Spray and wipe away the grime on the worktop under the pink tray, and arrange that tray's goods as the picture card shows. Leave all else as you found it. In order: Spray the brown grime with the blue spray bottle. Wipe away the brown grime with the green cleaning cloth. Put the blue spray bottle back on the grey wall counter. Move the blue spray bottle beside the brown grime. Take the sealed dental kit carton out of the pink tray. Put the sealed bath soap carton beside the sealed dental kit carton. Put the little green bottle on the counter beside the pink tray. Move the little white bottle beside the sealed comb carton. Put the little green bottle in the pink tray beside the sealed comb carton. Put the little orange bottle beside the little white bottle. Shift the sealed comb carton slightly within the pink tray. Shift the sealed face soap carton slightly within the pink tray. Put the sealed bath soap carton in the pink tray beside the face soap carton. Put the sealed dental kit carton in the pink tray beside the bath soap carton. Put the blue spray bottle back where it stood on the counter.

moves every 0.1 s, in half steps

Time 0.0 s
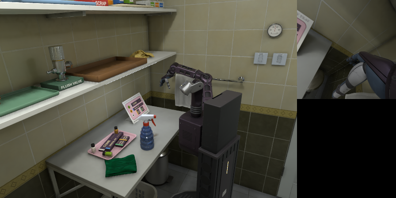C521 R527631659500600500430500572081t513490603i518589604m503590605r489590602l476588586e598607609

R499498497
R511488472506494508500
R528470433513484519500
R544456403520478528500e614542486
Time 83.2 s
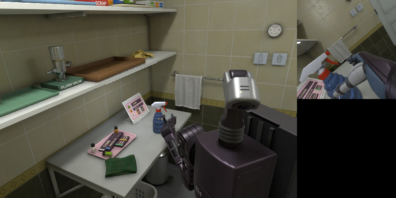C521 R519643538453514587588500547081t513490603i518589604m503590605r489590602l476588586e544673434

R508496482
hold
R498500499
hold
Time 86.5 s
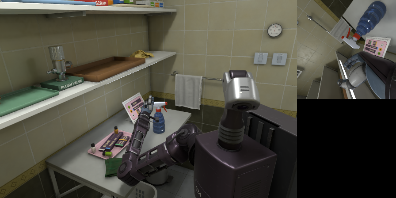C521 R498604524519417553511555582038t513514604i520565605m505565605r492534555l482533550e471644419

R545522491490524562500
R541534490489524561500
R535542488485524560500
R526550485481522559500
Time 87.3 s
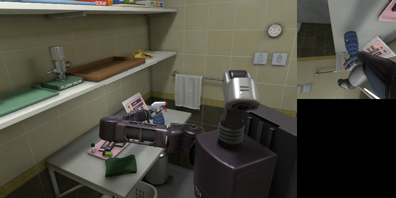C521 R511625519587482547479572566038t513514604i520565605m505565605r492534555l482533550e459592424

R476562476473514558500
R464560474470512560500
R454554473470510560500
R444548471470508560500
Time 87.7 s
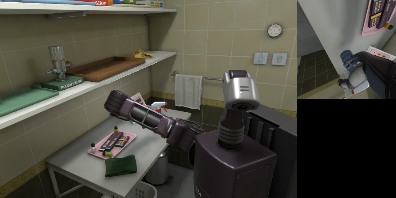C521 R505637514589523539457571556038t513514604i520565605m505565605r492534555l482533550e468569433

R436540469471506558500
R428532468471504558500e587424562
R420524468472502560500
R418514469472500560500
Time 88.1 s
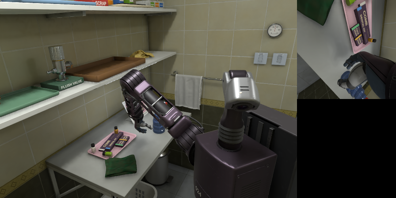C521 R489647507569568525429556543038t513514604i520565605m505565605r492534555l482533550e484554444

R414504468473498563500
R421494472478498556500
R439488480482498543500e562492541
R452486485487498534500e533498521
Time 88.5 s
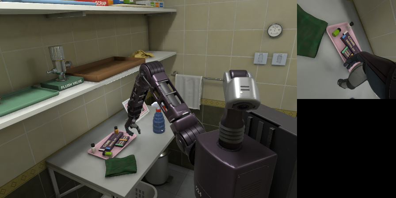C521 R472648501539591512412533534038t513514604i520565605m505565605r492534555l482533550e501549455

R456486486488498530500e514500509
R454482485490498532500e504500501
R448474485488496536500e501498498
R442466483489496541500e500498500
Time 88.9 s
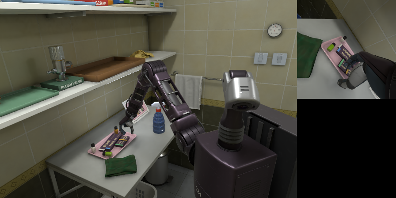C521 R462645498517598505406515531038t513514604i520565605m505565605r492534555l482533550e503548455

R450484486490496537500e499508510
R471530493495498522500e490530524
R492570498498500508500e479548533
R500584500e467556529
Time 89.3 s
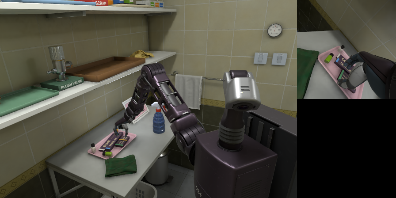C521 R454649497500600500404500529038t513514604i520565605m505565605r492534555l482533550e501553459

R503570499e468550521
R501536498e480528510
hold
hold
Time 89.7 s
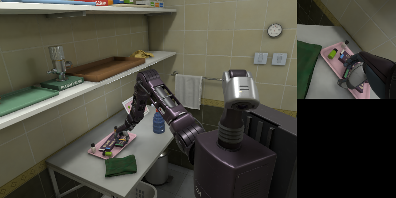C521 R454658497500600500404500529038t513514604i520565605m505565605r492534555l482533550e497559461

hold
R501500498
hold
hold
R501500498
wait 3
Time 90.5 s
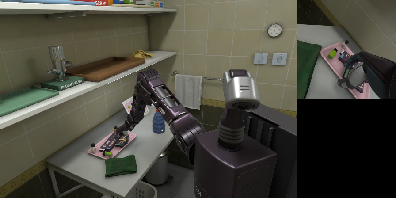C521 R455658497500600500404500529038t513514604i520565605m505565605r492534555l482533550e497559461

B502497500
B510488500
B520476500
B528467500
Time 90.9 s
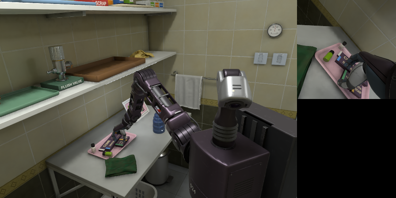C521 R448658501500600500404500529038t513514604i520565605m505565605r492534555l482533550e491559465

R491506501 B529465500
B525470500
B515482500
hold
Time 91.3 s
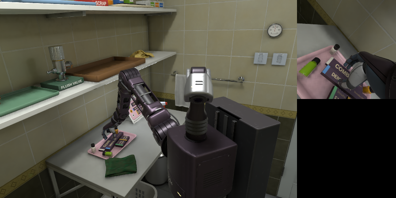C521 R434659508501600500404501529038t513514604i520565605m505565605r492534555l482533550e477559472

hold
hold
hold
hold
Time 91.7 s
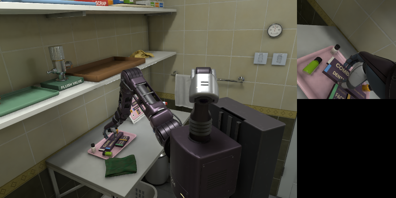C521 R436658508500600500404500529038t513514604i520565605m505565605r492534555l482533550e477559472

hold
hold
hold
R501500496t500501500i500499500m500499500
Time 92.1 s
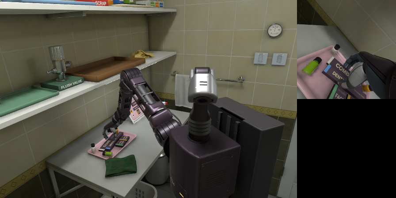C521 R435658508500600500404500529038t513514604i520565605m505565605r492534555l482533550e477559472

R499500496e489504494
Re487502494
hold
hold
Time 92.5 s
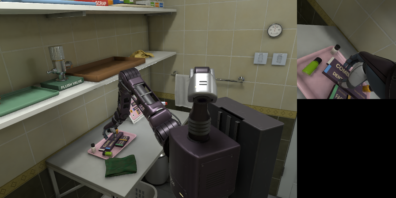C521 R435658507500600500404500529036t513515604i520564605m505564605r492534555l482533550e476559471

hold
R501520496e487518502
R499540496e472536503
R499546497e466540502
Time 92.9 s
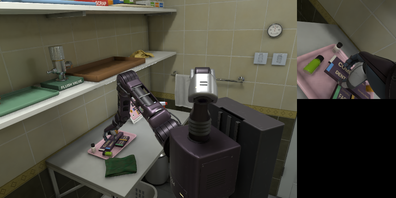C521 R435664507500600500404500529036t513515604i520564605m505564605r492534555l482533550e473562471

R501536498e469534498
R503524499
R501514498
R501506498
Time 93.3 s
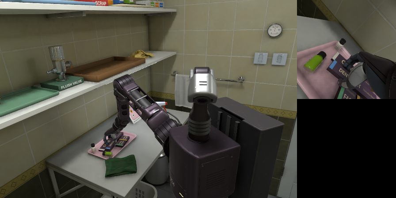C521 R435668507500600500404500529036t513515604i520564605m505564605r492534555l482533550e469567471

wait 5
R501498496
hold
hold
hold
Rt500510500i500490500m500495500
hold
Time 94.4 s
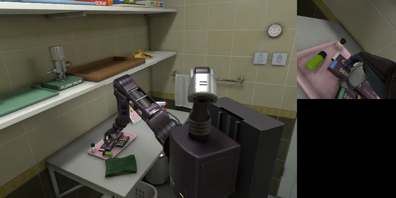C521 R435668507500600500404500529033t513517604i520562605m505563605r492534555l482533550e469567471

Rt500504500i500495500m500495500
Rt500498500m500494500
Rt500501500i500497500m500499500
Rt500507499i500496499m500499499r500500499
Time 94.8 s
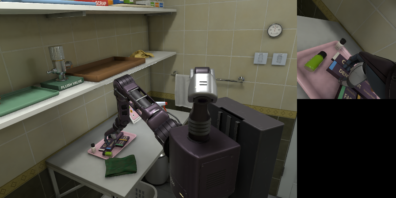C521 R435668507500600500404500529026t513519605i520558606m505557606r492534555l482533550e469567471

Rt501513497i500494498m500498498r500500497l501500498
Rt501512497
R501486498i499494499m500496499
R501464498t501509498r500500498l501500498
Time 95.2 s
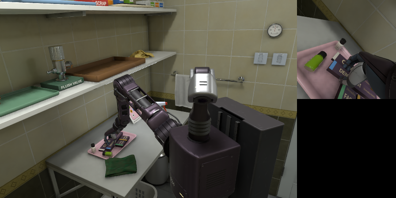C521 R435668507500600500404500529023t513521604i520557605m505558605r492534553l482533548e469566471

R520458490502504501500i499493499r500500498
R556474476502512501500r500500498l500500498
R584494466500518500500
R591502464500520500500r500500498l500500498
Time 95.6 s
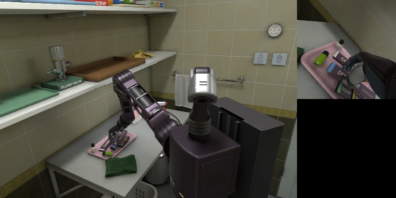C521 R445662503500600500407500536014t514527603i520552605m505555604r492534551l482533546e470560467

R591502464500520500500t500504499i500497499m500497499r500500498
R594502463500520500500t499496502i500503501m500499501r500500505l500500504
R575512470498516499500t499497501i500501500
R539530483t499495502i500503501m500502501
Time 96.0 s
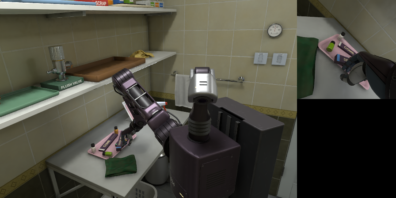C521 R461663497499600501412499547011t513528603i520551605m505553605r492533552l482533547e469559466

R510534495m500500501
R500522500l500500501
hold
hold
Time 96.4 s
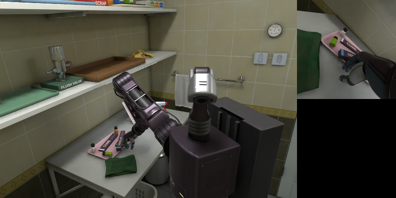C521 R464668497500600500413500549016t513525605i520553605m505554606r492534555l482533550e469564469

R501494498i500501500m500500499
R501472498t500490499i500511500m500510499
R501448498t500490500
R499432496t500492500
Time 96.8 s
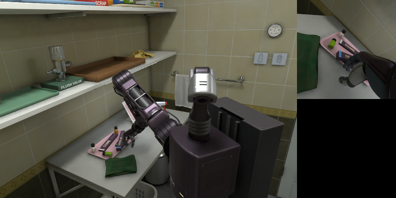C521 R464663497500600500413500549030t513518604i520561605m505560605r492534555l482533550e469559466

R501430496e502452454
R501430498e495460450
R500436500e498462453
R501460498
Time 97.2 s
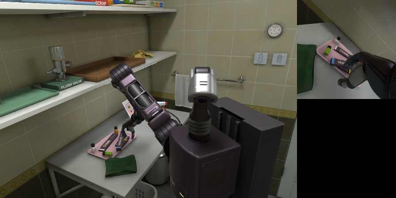C521 R464649496500600500413500549036t512515605i520564605m505563605r492534555l482533550e469550456

R501484498
hold
hold
hold
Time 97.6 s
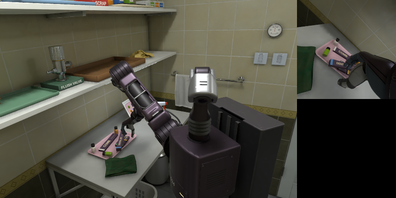C521 R464647497500600500413500549036t512515605i520564605m505563605r492534555l482533550e470549454

hold
R482510524500482500500t500497500i500503500m500503500
R463522549500464500500
R452532564500454500500
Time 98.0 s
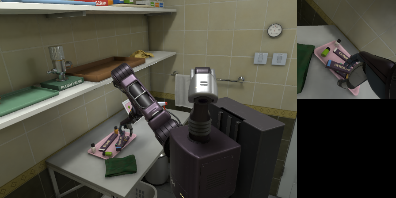C521 R459650503500600499406500534041t512513605i520566605m505566605r492534555l482533550e470552459

R452532564502454501500
R452528562502454501500
R454524557502458501500
R472516535502472501500
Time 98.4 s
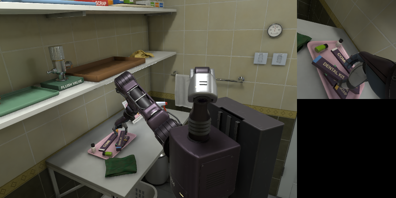C521 R450656516500600500400500503042t512512605i520567605m505566605r492534555l482533550e471564471

R489506513
hold
hold
hold
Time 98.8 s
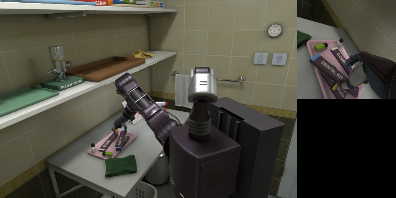C521 R449656516500600500400500501042t512512605i520567605m505566605r492534555l482533550e471566472

R501520498500500500500
R501540498500498500500
R501546498
R501536498
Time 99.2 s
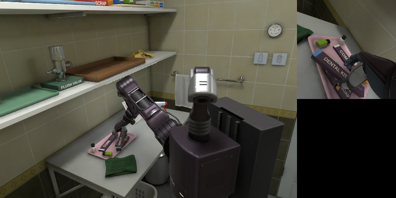C521 R449664516500600500400500500042t512512605i520567605m505566605r492534555l482533550e471570475

R501524498
R501514498
hold
hold
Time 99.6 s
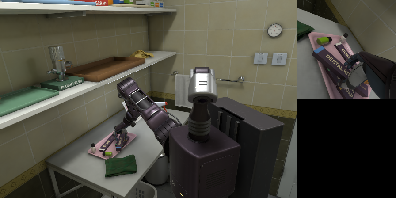C521 R449667517500600500400500500042t512512605i520567605m505566605r492534555l482533550e472572476

hold
Rt500513500i500488500m500489500
hold
Rt500508500i500491500m500492500
Rt501505498i500499499m500499499l500500499
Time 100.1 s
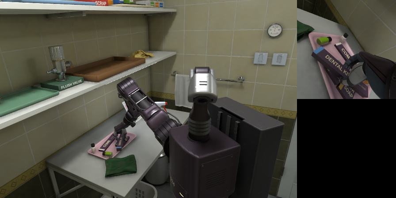C521 R449666517500600500400500500025t512520605i520558606m505558605r492534555l482533550e472572476

Rt501510497i500498499m500498499r500500498l500500498
Rl501500498
R501486498i499495499m500496499r500500497l501500498
R501464498t501507499m500495499l501500498
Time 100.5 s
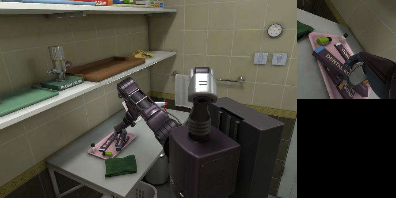C521 R449666517500600500400500500024t513522604i520559605m505559605r492534554l482533548e472572476

R514462490500510500500r500500498l500500498
R540484479500528500500r500500498l500500498
R562504472500542500500
R569512470500546500500t500509498i500496499r499500498l500500498
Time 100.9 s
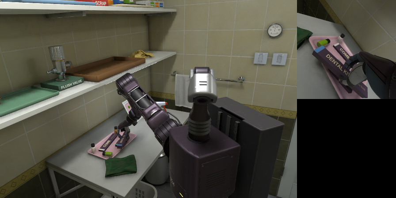C521 R456662514500600500401500517024t513521605i520558605m506558605r492533551l482533546e472566473

R569514470500548500500e492496491
R569514470501548498500r500500498l500501498e488504492
R554520475501536498500e493512502
R528532486500518500500
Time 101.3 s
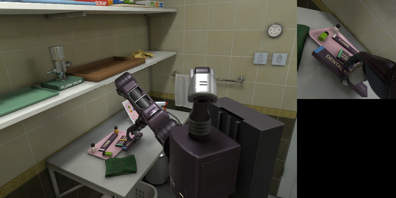C521 R468664509500600500411500545024t512522605i520558605m506558605r492533549l482534544e471565472

R508536496r500501499l500501499
R500526500
hold
R499502496
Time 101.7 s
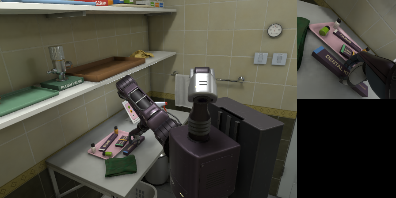C521 R470671508500600500413500549024t512522605i520558605m506558605r492534548l482535543e471569475

Rr499501499
hold
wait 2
Rt501506499i500497500m500497499r500501500
Rt500502500i500499500m500499500
